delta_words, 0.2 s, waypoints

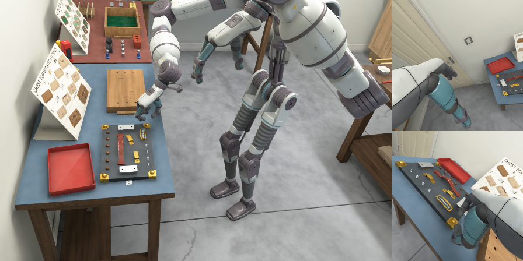R -125 1050 1319, 0 100 0, -86 -1 -52, 14, tips 24 34 134, 26 82 135, 9 54 93. L 112 489 859, 0 100 0, 86 0 51, 119, tips 21 14 152, 30 -130 154, 6 -130 154. Base. Camera 1906, 6 64 77, 99 -10 0

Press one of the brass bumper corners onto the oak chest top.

R left 7 down 15 near 7 open 1t500500500i500501500m500500500 L down 1 B500500500
